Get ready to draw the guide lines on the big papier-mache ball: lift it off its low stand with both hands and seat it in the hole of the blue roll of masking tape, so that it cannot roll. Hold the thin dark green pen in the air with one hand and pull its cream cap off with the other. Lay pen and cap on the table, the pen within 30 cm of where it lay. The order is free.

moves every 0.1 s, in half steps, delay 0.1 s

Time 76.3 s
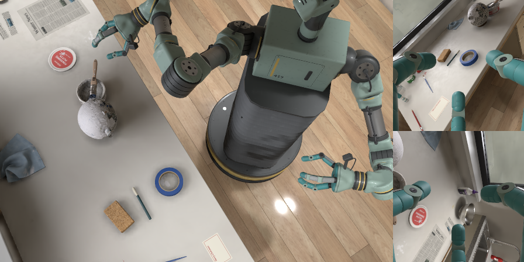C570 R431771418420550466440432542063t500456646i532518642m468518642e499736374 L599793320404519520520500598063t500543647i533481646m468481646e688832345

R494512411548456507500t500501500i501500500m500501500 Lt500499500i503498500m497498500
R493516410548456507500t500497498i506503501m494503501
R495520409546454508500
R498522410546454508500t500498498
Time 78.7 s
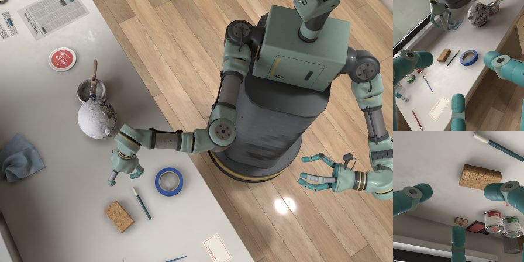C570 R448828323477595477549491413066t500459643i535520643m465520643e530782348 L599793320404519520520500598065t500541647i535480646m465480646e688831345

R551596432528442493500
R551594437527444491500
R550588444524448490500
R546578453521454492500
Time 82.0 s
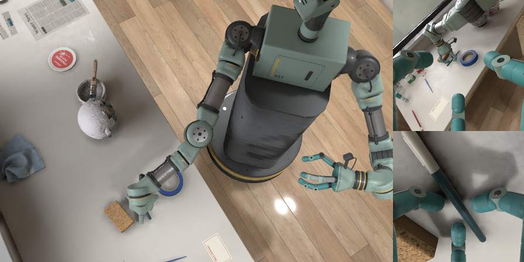C570 R462875303494600496588503452034t500474633i521512632m478513633e514803356 L599792321404519520520500598065t500541647i535480646m465480646e688831345

Ri496498501m504498500
Rt500504500i496498501m504497500
Ri496498501m504497500
Rt500503500i496498501m504497500
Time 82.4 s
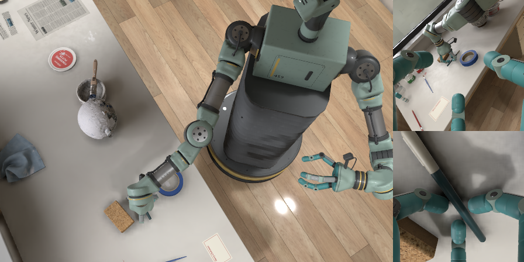C570 R462875303494600496588503452025t500480633i517510632m482510633e514803356 L599792321404519520520500598065t500541647i535480646m465480646e688831345

Rt500504500i496498501m505498500
Rt500504500i496498500m505498500
Rt500504500i496498500m505498500
Rt500504500i501500500m505497500
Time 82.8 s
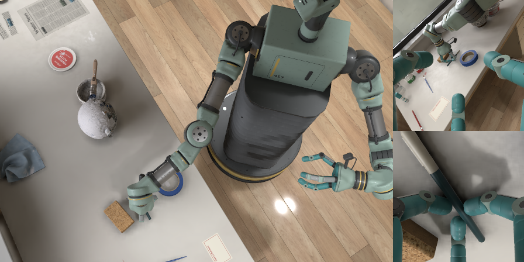C570 R462875303494600496588503452015t500484633i513507632m487507633e514803356 L599792321404519520520500598065t500541647i535480646m465480646e688831345

Rt500505500i501500500m505497499
Rt500505500m506497499
Rt500505499m506498499
Rt500506499m506498499
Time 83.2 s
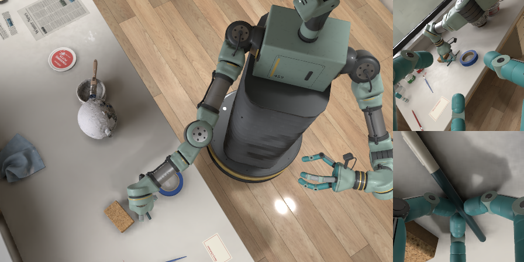C570 R462875303494600496588503452009t500489633i514508632m491504633e514803356 L599792320404519520520500598065t500541647i535480646m465480646e688831345

Rt500506499
Rt500501499m502500499
Rt500504496i494497496m507497494
Rt500507493i489494492m511494490
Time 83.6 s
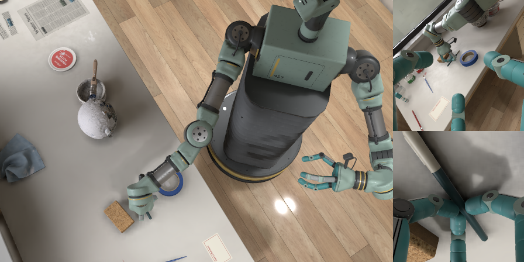C570 R462875303494600496588503452006t500492634i515508633m493504634e514803356 L599792321404519520520500598065t500541647i535480646m465480646e688831345

Rt500510492i486492490m514492487
Rm513493489
hold
Rt500505496i491495495m509495493
hold
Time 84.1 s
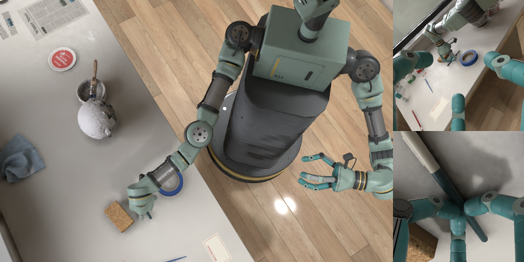C570 R462875303494600496588503453004t500493631i514508631m494503632e514804356 L599792320404519520520500598065t500541647i535480646m465480646e688831345

hold
hold
hold
R504498507
hold
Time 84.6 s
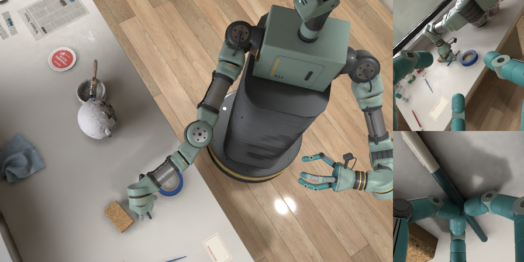C570 R462875303494600496588503453004t500492631i514508631m494502632e514804356 L599792321404519520520500598065t500541647i535480646m465480646e688831345

hold
hold
R503466505 L491504500497498499500t500496500i497502500m503502500
R504438504499502498500t500506496i490495494m510495492 L483510497t500488500i490506500m510506500
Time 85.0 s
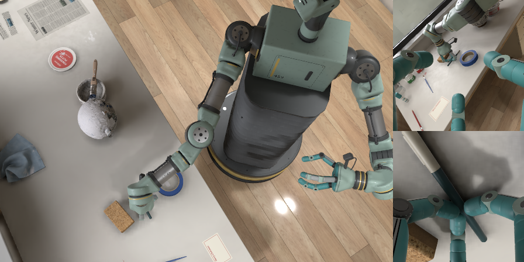C570 R462875304494600496588503452004t500492631i514508631m494502632e515804356 L599792320404519520520500598065t500541647i535480646m465480646e688831345

R515422504498514492500t500507496i489494494 L470518493495496498500t500488500
R525434505499526485500t500506496i491495494m509495493 L463522489492494497500t500488500i490506500m510506500
R532456506500536478500 L455526486489492496500t500497499i497501499m503502499
R535472507501540475500 L448530486487492497500t500490497i488507496m512507496
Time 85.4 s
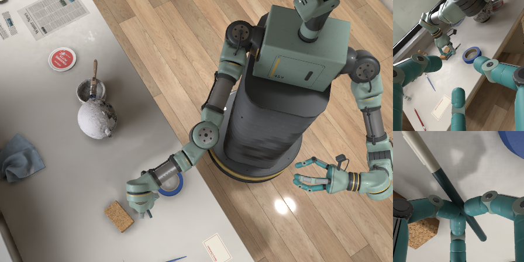C570 R464865304498600495585500447004t500493632i514508632m494502632e518799353 L595795319404520518518502598043t500528647i526485646m474485646e686832345

R535484507500542473500 L445532485487492497500t500497500i497502500m503502500
R537486506500542473500 L445534483488492495500
R537486506500542473500 L447532484488492495500t500499500i498501500m502501500
R538486508501542475500 L447532484488492495500t500489496i486508494m514508494
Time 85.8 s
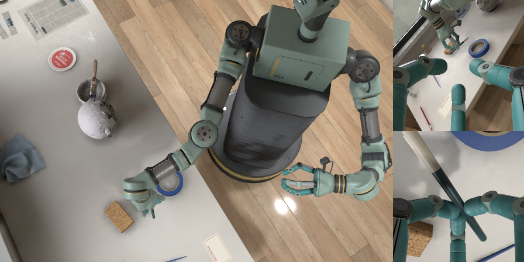C570 R471862304513599494566487426004t500492632i514508632m494502632e518797353 L584802315404524511514509599031t500523646i521488646m480488646e681834344

R537488506499542476500 L447532484487492497500t500498499i498501499m502501499e458516496
R536488505499542476500 L446534482487492497500t500504502i504498503m496498503
R535488503498542474500 L446534482487490497500i508495504
R534488501500540473500 L446534482488490495500
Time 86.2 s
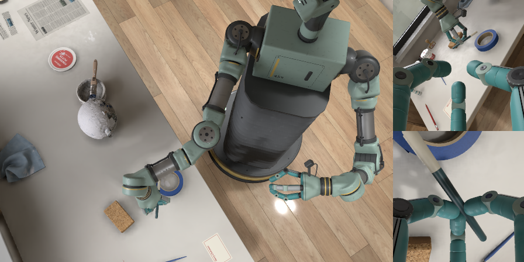C570 R477860305525596489543479412004t500492632i514508632m494502632e520796352 L575808312404527505510516598025t500521646i518490645m483490645e675836343

R533488499500540473500 L445532485488492495500m498499500
R531488496500540473500 L447532484488492495500
R530488492500542473500 L445534485487492497500
R529490490500542473500 L447534484487490497500
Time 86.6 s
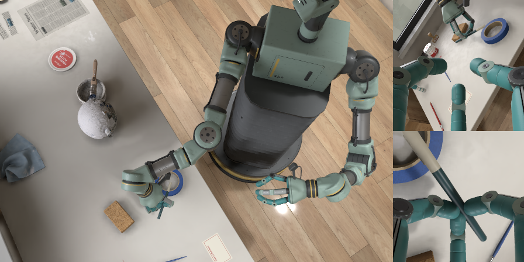C570 R483858304537591481516474405004t500492632i514508632m494502632e521796352 L566815308405530498505523597031t500524647i521488646m480488646e669838343

R528488488499542476500 L447534484487490497500e453514505
R527490487499542476500 L447532484488492495500e451510504
R526488485499542476500 L447532484488492495500
R526490480500540473500 L446532482488492495500
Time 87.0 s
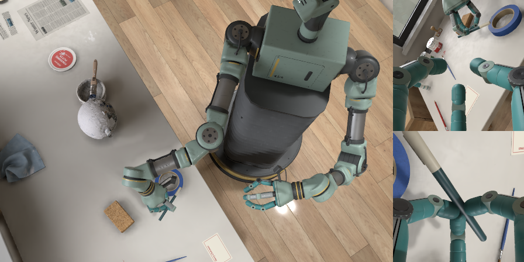C570 R488857301544585471488474404004t500492632i514508632m494502632e523796351 L556821305405531492501529596031t500524647i521488646m479488646e662840344

R525490479500540473500 L446534482489490496500
R523490475500542473500 L447534484489492496500
R523488475499542476500 L445534485487492497500e459502503
R522488473499542476500 L447532484487492495500e464496495
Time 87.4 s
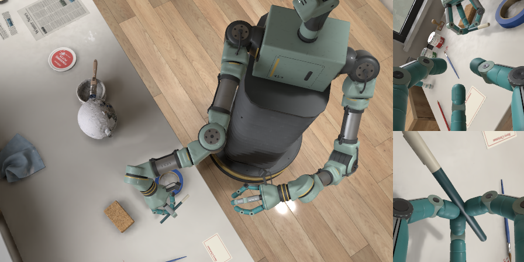C570 R492855296548578460461478411004t500492632i514508632m494502632e526797351 L547827301407533485497536593031t500524647i521488646m479488646e654841344

R522488473499542476500 L447532484487490495500e462494496
R522488473498542474500 L450530485489492496500e464492495
R522488473498542474500 L453528486490492498500e468490494
R521490474499540476500 L460526486490494498500
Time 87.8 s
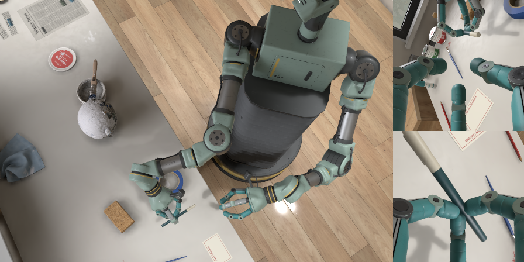C570 R495854291548571449440484422004t500492632i514508632m494502632e530798350 L538833298408534479494542591031t500524647i521488646m479488646e648841344

R519490475500536478500 L465522488492494497500
R517490480500530482500 L473516491494494496500
R513492489499518489500 L482508495
L491502500497498499500
